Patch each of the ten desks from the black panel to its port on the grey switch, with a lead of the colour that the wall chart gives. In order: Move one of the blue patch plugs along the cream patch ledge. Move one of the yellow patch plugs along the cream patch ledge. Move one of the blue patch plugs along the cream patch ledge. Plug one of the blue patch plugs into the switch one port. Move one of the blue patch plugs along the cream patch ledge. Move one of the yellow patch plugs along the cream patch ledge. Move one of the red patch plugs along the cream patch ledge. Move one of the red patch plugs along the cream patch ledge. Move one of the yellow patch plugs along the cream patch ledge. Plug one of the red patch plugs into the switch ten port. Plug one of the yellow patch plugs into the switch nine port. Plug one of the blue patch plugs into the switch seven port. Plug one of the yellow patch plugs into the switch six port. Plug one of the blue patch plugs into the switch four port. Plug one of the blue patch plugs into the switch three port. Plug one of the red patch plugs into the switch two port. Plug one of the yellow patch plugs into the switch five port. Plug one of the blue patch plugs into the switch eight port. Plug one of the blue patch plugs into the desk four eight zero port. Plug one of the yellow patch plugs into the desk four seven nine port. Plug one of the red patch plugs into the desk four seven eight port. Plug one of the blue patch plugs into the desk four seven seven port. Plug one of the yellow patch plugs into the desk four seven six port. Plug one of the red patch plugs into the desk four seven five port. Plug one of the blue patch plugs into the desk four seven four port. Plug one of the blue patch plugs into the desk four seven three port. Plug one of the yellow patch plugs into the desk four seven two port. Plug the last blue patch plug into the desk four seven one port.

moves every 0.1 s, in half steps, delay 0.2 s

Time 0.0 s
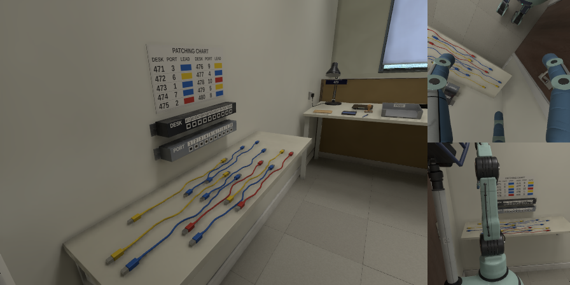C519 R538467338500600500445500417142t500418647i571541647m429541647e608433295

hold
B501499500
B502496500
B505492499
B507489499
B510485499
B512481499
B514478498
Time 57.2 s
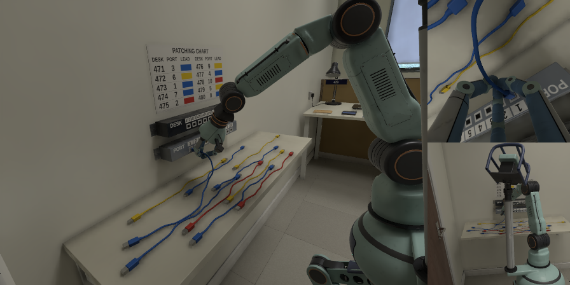C519 R484573435454584529416448515000t500490647i504502642m491503647e587478402

R496494500m506504499
R496496500m507506499
R496496500m507508499
R496498500m507510499
Rm506511499
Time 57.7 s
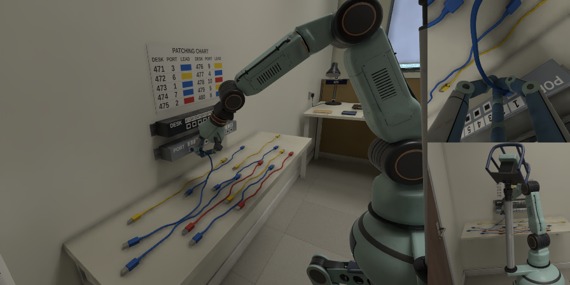C519 R483572435454583530416448516000t500490647i504501642m493502646e587478402

Rm506512499
Rm505513500
Rm504514500
Rm504515501
R495500502m503515501
R493500503m502515502
R489498505m501516502
Rm501516503
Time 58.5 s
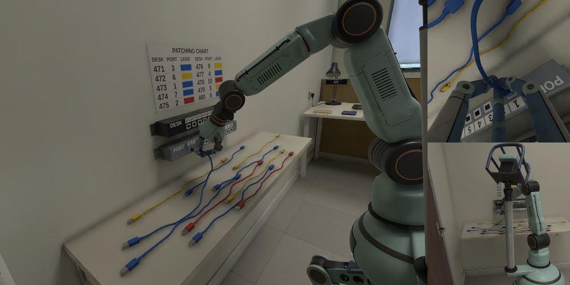C519 R483572435454584530416448516000t500490647i504502642m494504646e587478402

R487500506m499517504
Rm498518504
R490500507m496520504
Rm494521504
R490500507m493522504
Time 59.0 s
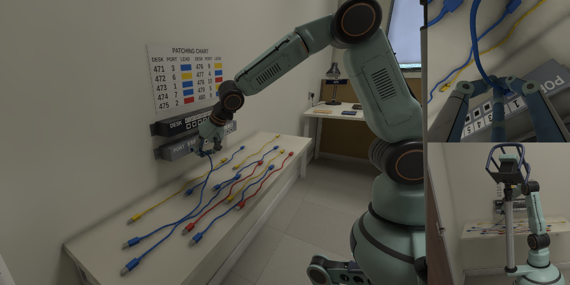C519 R483572436454584530416448516000t500490648i505501642m495502646e587478402

R486502508
R484500509m493522504
R484500509m492522504
R488500508m493521504
R487498506m492522505
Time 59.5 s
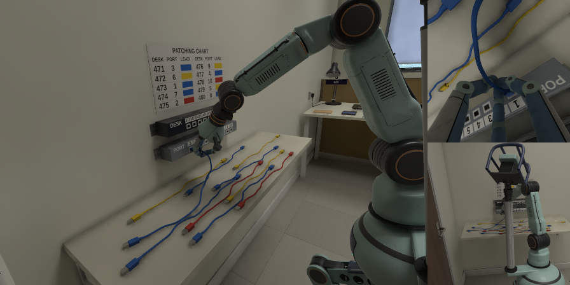C519 R482572436454583530416448516000t500490647i505501642m493504646e586479403

Rm493522505
Rm494521505
Rm495520505
Rm496520504
hold
Ri508507504m497520504
Ri510508502
Ri510507502
Ri511507502m496520505
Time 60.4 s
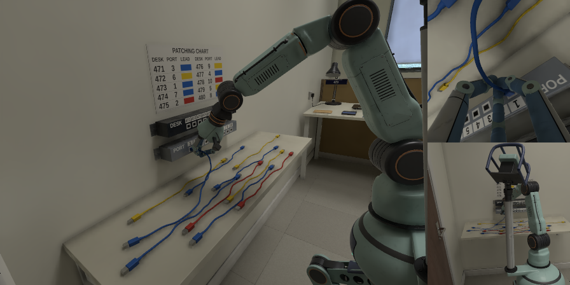C519 R482572437454584530416448516000t500490647i506501643m494503646e586479403

Ri513507502m495521505
Ri511506502m493522505
Rm492523505
Rm490524505
Ri501501500m489524506
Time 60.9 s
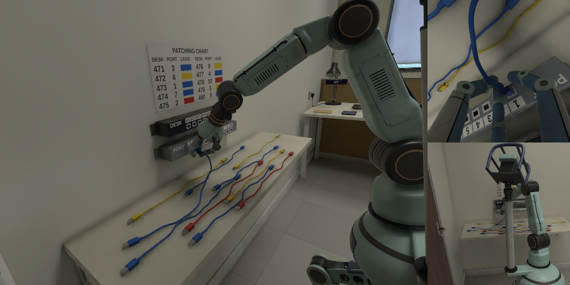C519 R482572437454584530416448516012t500490647i524513646m495502646e586479403

hold
Rm489524506
hold
hold
hold
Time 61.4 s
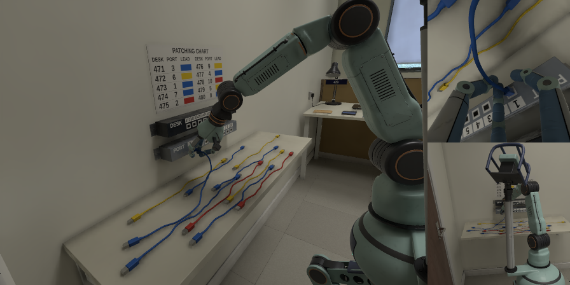C519 R482572437454584530416448516015t500490647i526515647m494503646e586479403

R501498502
R515492500500500500500
R522468501
R523446507500502500500m492514503
R537458527499510498500m500497499
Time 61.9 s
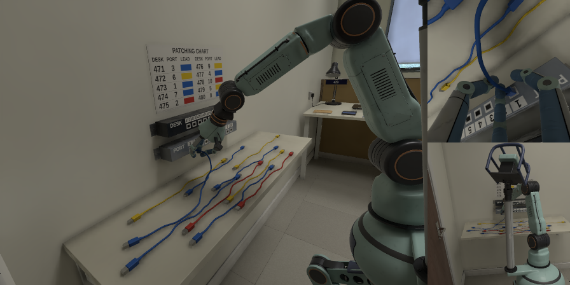C519 R484572436454584530416448516018t500491647i526515647m492510648e588478402

R553482549497520499500m506484496
R564500563497526497500m507484496
R571508573497530497500m506489497
R570514576497530497500
R570516576497530497500
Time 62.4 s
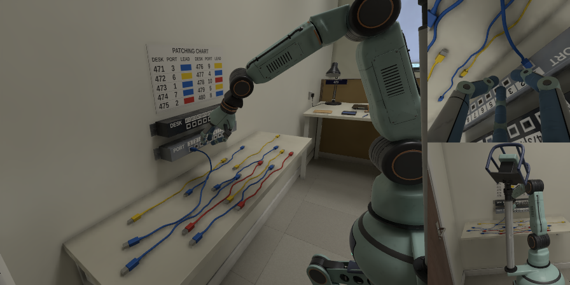C519 R496564446459584534418449528019t500492647i526515647m489509649e597474401

R570518576497532497500
R570518576498532496500
R568520577498530496500
R568520577497530497500
R570520576495532498500
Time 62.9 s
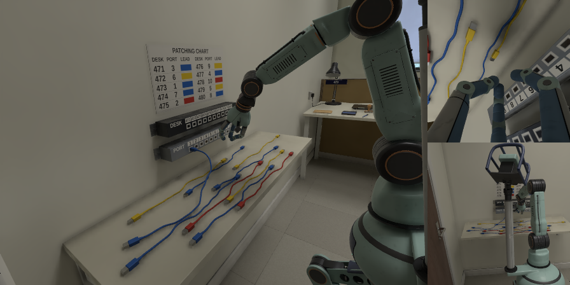C519 R517569470473587542430452554016t500492647i526515647m492505647e600474403

R570520576497530497500
R568520577497530497500
R566520578497530499500
R560520574497530499500
R548522568497526499500
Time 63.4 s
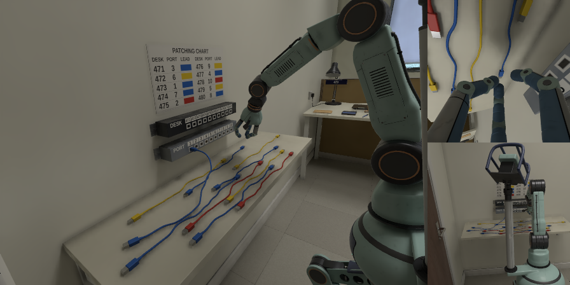C519 R535574489485589543446456572016t500492647i526515647m492505647e598476408

R517528556497518499500
R489532544500510500500
R477528532
R478520519
R486510508
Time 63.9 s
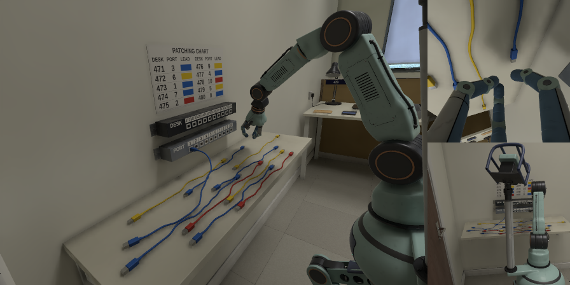C519 R543581506494590542461459582016t500492647i526515647m492505647e592481419

hold
hold
hold
Ri503502500
hold
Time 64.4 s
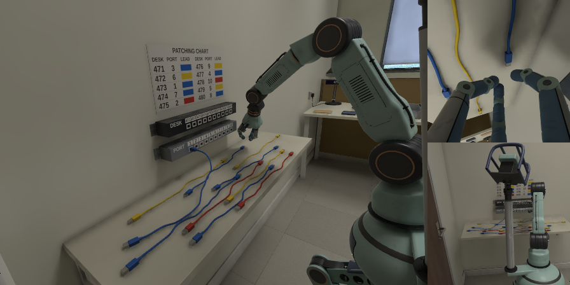C519 R540584508494590543461458582016t500492647i526515647m492505647e590483422

hold
hold
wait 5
R493510503
R486520508
R478532514497500499500
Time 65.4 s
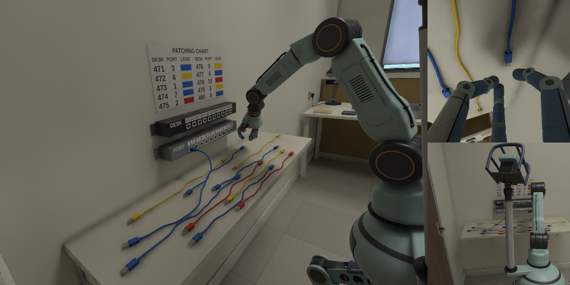C519 R540584508494590543461458582018t500492647i529517647m492505647e590483422

R472542515
R478542510
R487534506
R495522504500498500500
R496516502
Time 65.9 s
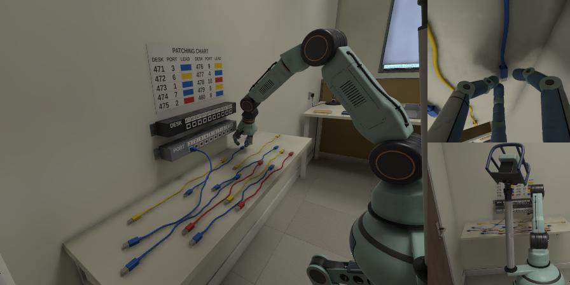C519 R534594511494591542461459583018t500492647i529517647m492505647e583490429

Rm501499499
hold
Rm503498499
Rm504497499
Ri491495500m501499500
Ri490494501m500500499
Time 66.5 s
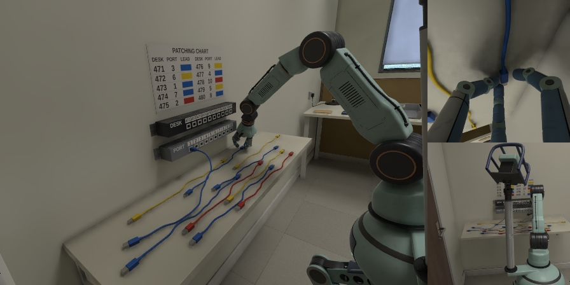C519 R534596511494590542460459582018t500492647i529517647m492505647e583490429

Ri484491494m502499500
Ri483490492m503498500
Ri483490491m505497500
Ri484490490m506497499
Rt500501500i484490490
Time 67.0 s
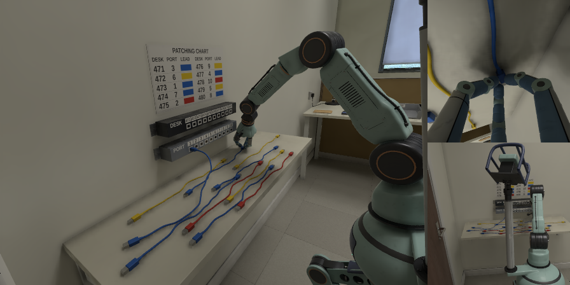C519 R533595511494590542460459582008t500491647i515509644m492505647e583490429

Rt500503499m507497498
Rt500504498m507497496
Rt500505497m508497495
hold
hold
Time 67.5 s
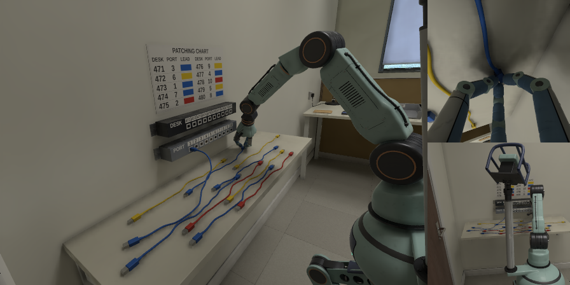C519 R533595512494590543461459582007t500491647i515507644m493504647e583490429

hold
R502502499
R503494501500502500500
R511488506500506500500t500501500m498500501
R525484513499510498500t500503500
R542484520500516496500t500505499
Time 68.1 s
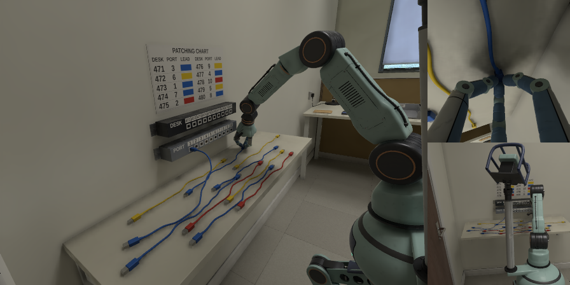C519 R534595512494590542461459582004t500490647i513508643m496503645e583490429

R552488527500522496500t500502499
R555492534500526496500
R557494542498528495500t500501499
R554496552498532495500
R552502557499534494500m502500499
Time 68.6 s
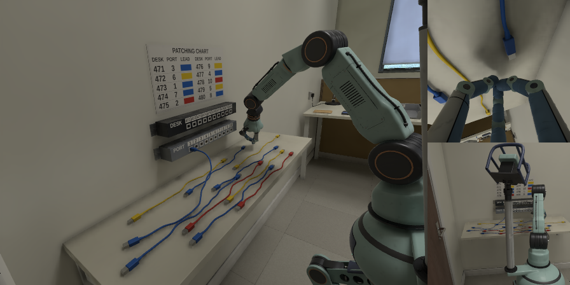C519 R547591519505591542476460589000t500491647i504502638m491504647e585490430

R552506557499534494500
R556510556498532495500
R553514549498530495500
R546516538500524496500
R529516524501516497500
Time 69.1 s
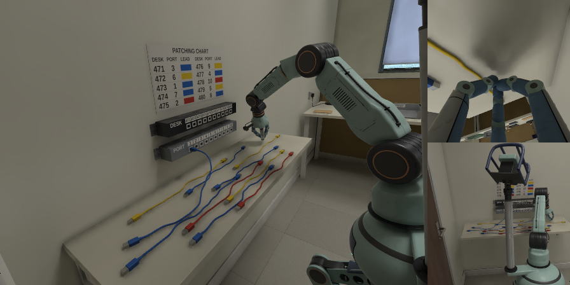C519 R562593534522591535503463593000t500490647i504502638m492504647e585498441

R510514508
R501508502
R500504500
hold
hold
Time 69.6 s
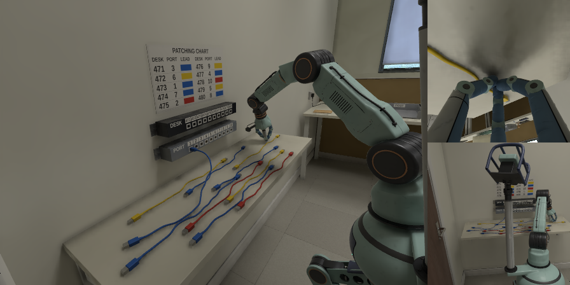C519 R567596538526591533511463592000t500490647i504502638m492504647e586503447

Ri503502505
Ri516510508
Ri515509507
Ri513508504
Ri511506502
hold
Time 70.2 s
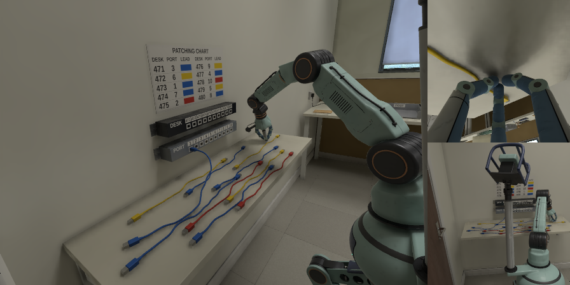C519 R567596538526591533511463592007t500491647i515509645m493504647e586503447

hold
hold
hold
R500486500
R499470498
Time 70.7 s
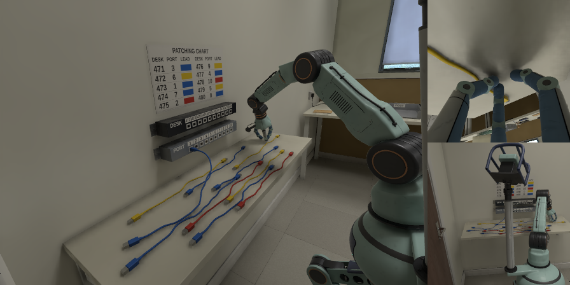C519 R567596538526591533511463592015t500491647i526515647m493504647e586503447

R496456491500496500500
R490450483500492500500
R480460461501482502500
R470470439502472504500
R464476426502468505500
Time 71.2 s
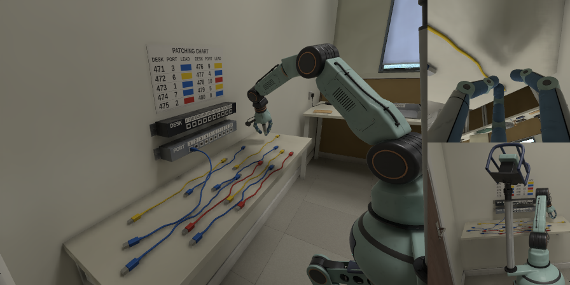C519 R565586534523591535504463593015t500492647i526515647m493504647e587496440

R460480422502466505500
R459482420501464506500
R459482424501464506500
R461486432501468506500
R458492442500472504500
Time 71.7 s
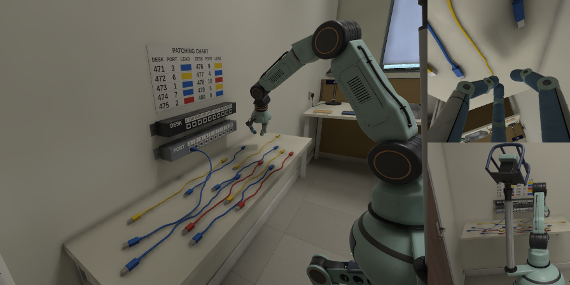C519 R554580513506590543476460588015t500492647i526515647m493504647e592482422

R456506471499480503500
R458520499499488503500
R465526514
R476520515
R487510510
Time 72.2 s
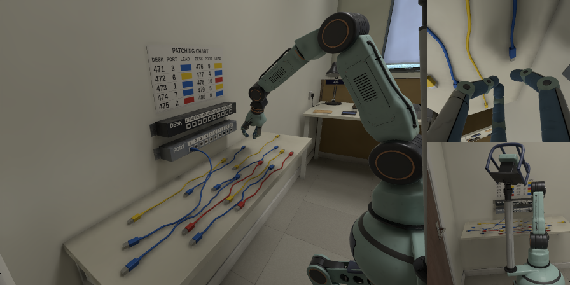C519 R543582506496590543463459583015t500492647i526515647m493504647e592481419

hold
R500500500
hold
Ri505503500
hold
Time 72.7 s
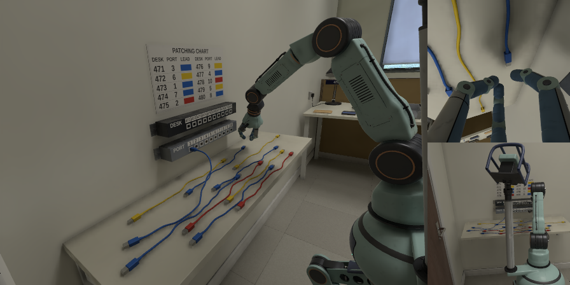C519 R541584508496590543464459583015t500492647i526515647m493504647e589483422

hold
hold
hold
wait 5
R495508502
R488520508498500501500
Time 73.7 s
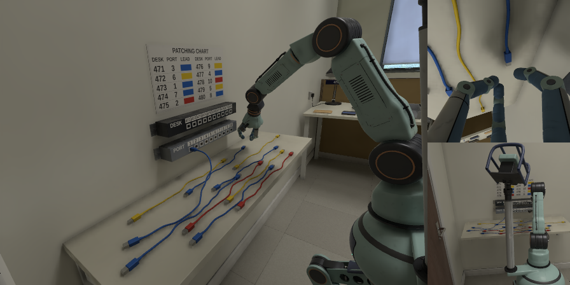C519 R541584508496590543464459583019t500492647i531518647m493504647e589483422

R480532514
R476540515498498501500
R481540511
R487536506
R497526499499506498500
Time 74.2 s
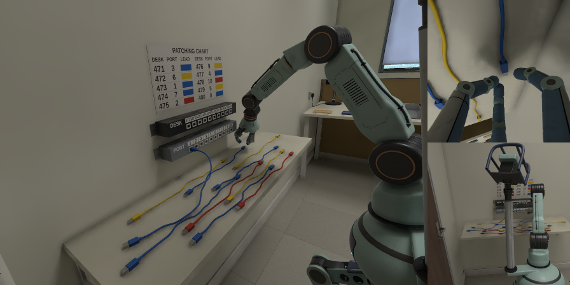C519 R536591511495591542463460584019t500492647i531518647m493504647e586487426

R502518495498514496500
R506508493499520494500
R508500490499528492500
R509500487499530492500
R509500487499530492500
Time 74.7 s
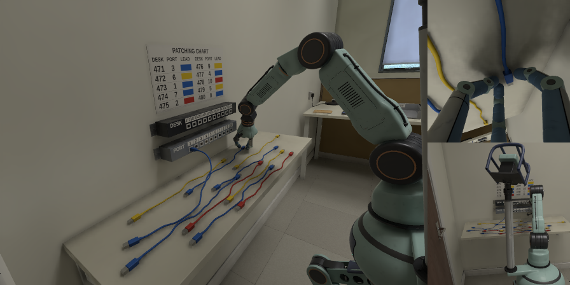C519 R536596510504591541472462588019t500492647i531518647m493504647e582491429

R507500490497524493500
R504502494498516495500
R503502497498510496500
hold
hold
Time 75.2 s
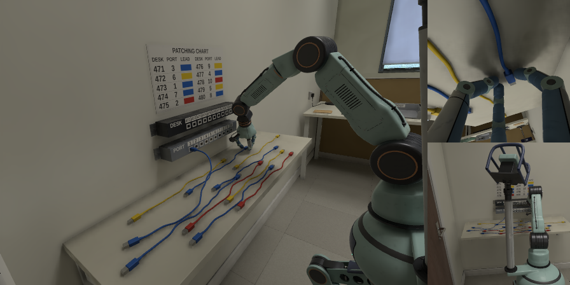C519 R539596507518591537490465593019t500492647i531518647m493504647e579493430

Ri492496500
Ri492496502
Ri484491495
Ri483490493
Ri483490492
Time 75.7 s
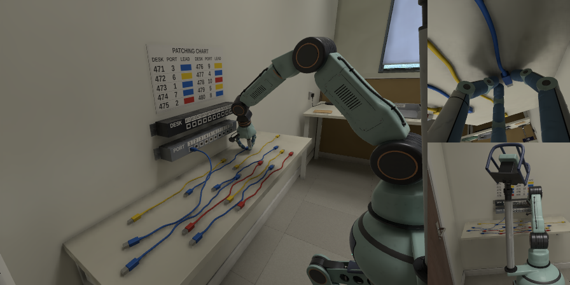C519 R539596507518591536490465593014t500492647i525515648m493504647e578494430

Ri484490491
Rt500502499i484490491m503501500
Rt500504498i485490490m504502499
Rt500506497m506503499
Rt500508497m507505499
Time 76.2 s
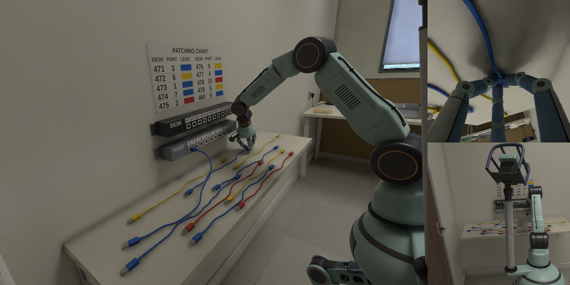C519 R539596507518591536490465593009t500490647i516510644m491503647e578494430

Rt500509496m508506498
hold
hold
hold
R500496500
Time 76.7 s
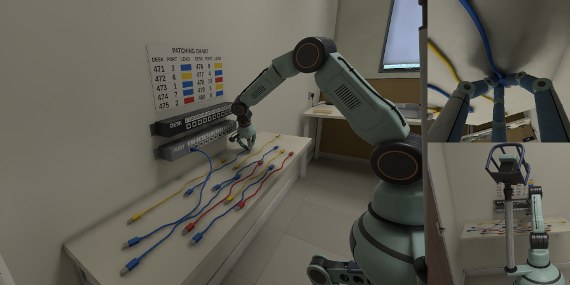C519 R539596507519591536490465593008t500492647i517510644m493505647e578494430

R501492502
R508488507
R518486516500504500500
R530486528500506500500
R539488537500508500500
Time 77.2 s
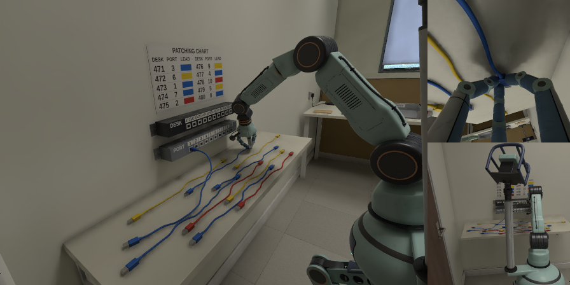C519 R540594508519591536491465593008t500492647i517510644m493505647e579493430

R545490546500510500500
R548492553502512499500
R551496560502512499500
R552500566502512499500
R551504565502512499500
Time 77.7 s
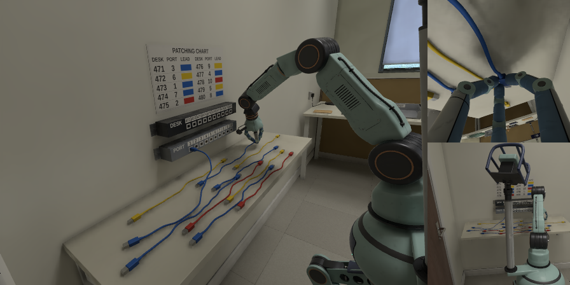C519 R552592520522591535499465593008t500492647i517510644m493505647e582494434

R549508559502512499500
R545512550502510499500
R538514540502508499500
R522514525
R506514508500502500500
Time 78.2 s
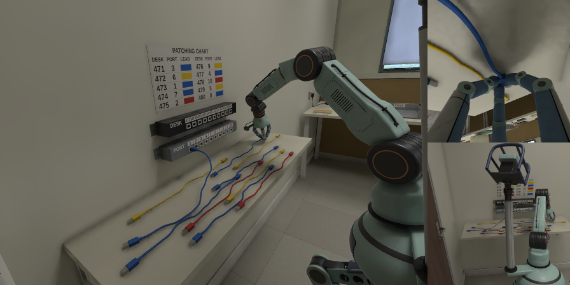C519 R565594536526591533509464593008t500492647i517510644m493505647e585501444

R501508502
hold
hold
hold
Rt500500499i509505499m500498499
Ri508504498m500497499
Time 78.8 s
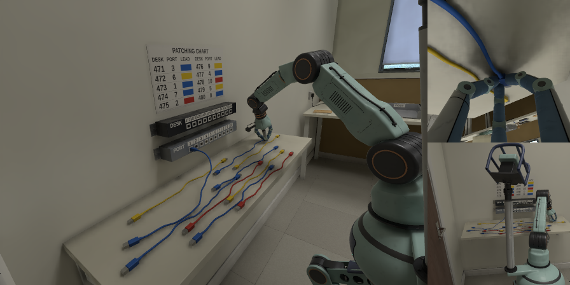C519 R567596538527591532511464593008t500492647i517510644m493505647e585503447

Ri508504498m500496499
Ri509505500m500499500
Rt500501500i504502503
Ri500500504m501501500
hold
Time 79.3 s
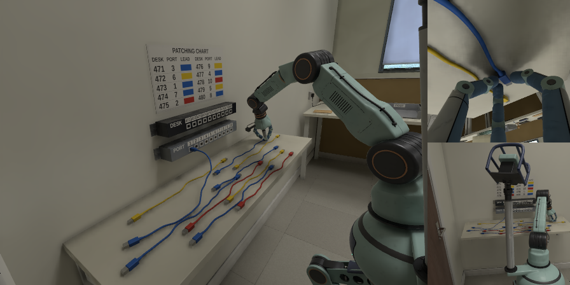C519 R567596538527591532511464593017t500491646i527516642m492503647e585503447

Ri498499502
hold
hold
R500486500
R499470498
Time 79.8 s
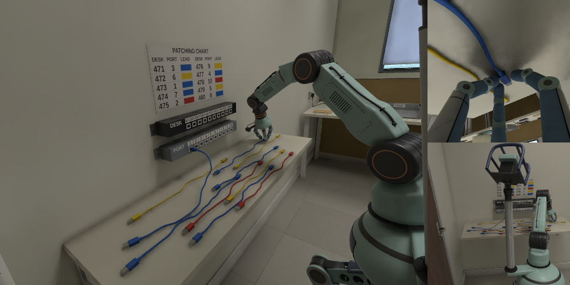C519 R567596538527591532511464593015t500492647i527515646m493505647e585503447

R493458490500498500500
R484454479501496502500
R469464455503492501500
R452478432503486501500
R442486421501484502500
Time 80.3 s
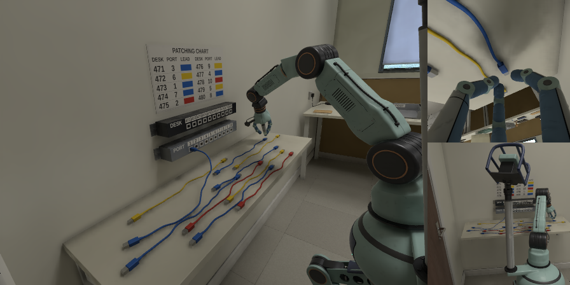C519 R564587535525591534509463593015t500492647i526515646m493505647e586499443

R440488417502484504500
R439490414502482504500
R438490412500482504500
R440490415499482503500
R440492415501482502500
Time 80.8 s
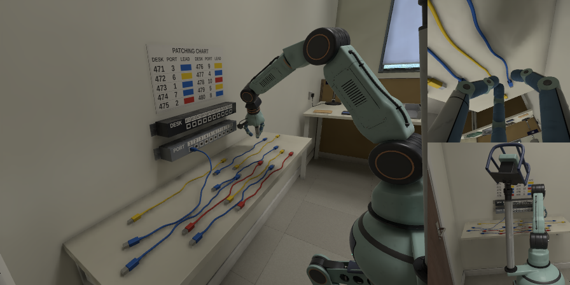C519 R548583512517590539495461592015t500492647i526515646m493505647e586488428

R439492414502482504500
R440490415500484504500
R438490416500484504500
R439492418500482504500
R441492419500482504500
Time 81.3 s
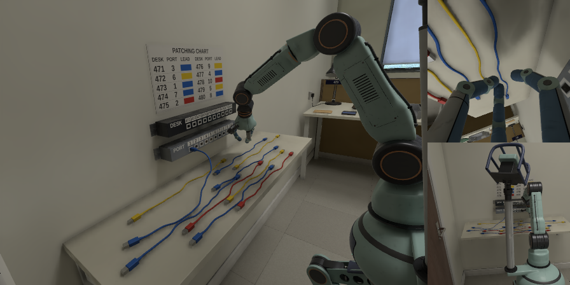C519 R532580489508590543481459589015t500492647i526515646m493505647e587482416

R441494423499484503500
R444508449499488503500
R451522478499492503500
R466526502
R476524511
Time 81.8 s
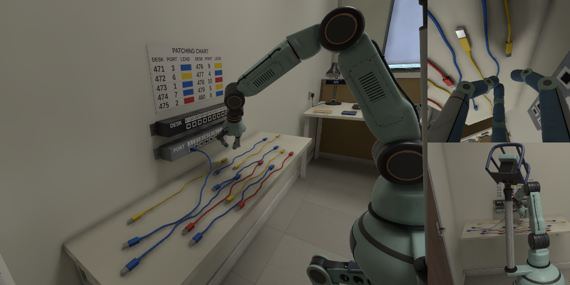C519 R516580471499590544470458586015t500492647i526515646m493505647e585481410

R488514508
hold
hold
Ri505503500
hold
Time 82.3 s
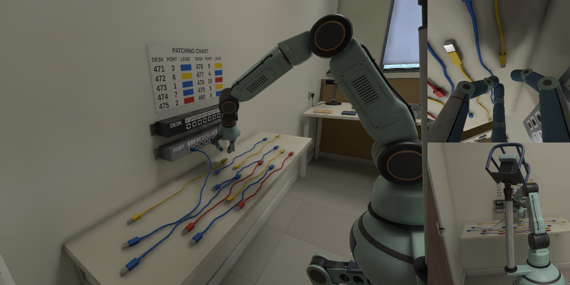C519 R511584472499590544469458585015t500492647i526515646m493505647e580484412

hold
hold
hold
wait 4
R497512503
R492524506498500501500
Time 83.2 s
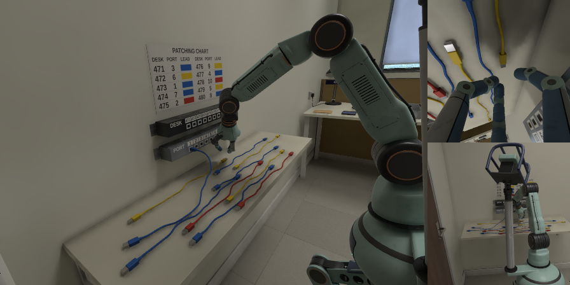C519 R511584472498590544469458585019t500492647i531518647m493505647e580484412

R488536508496500500500
R485544511496500500500
R490542507
R497530499498502501500
R503518492498514496500
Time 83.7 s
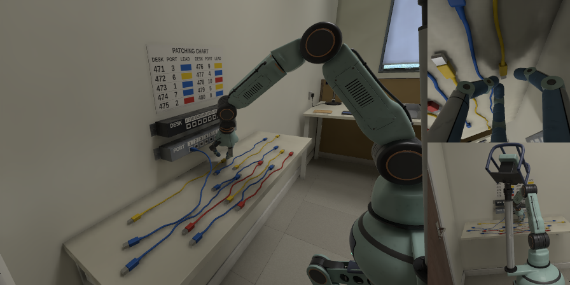C519 R509593473498591541469460586019t500492647i531518647m493505647e576488414

R508508488499524494500
R509502485499530492500
R510500484497532493500
R510502484497534493500
R510500484497532493500
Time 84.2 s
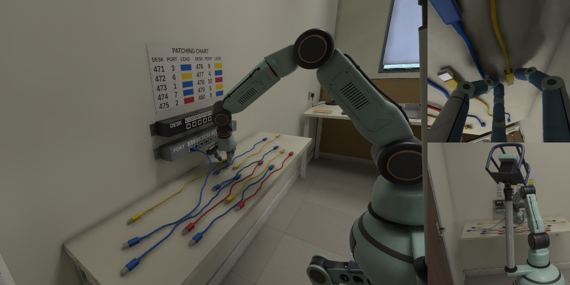C519 R510596471510591539484462591019t500492647i531518647m493505647e571491416

R507500486498526495500
R505502491498518496500
R503502497499510498500
hold
hold
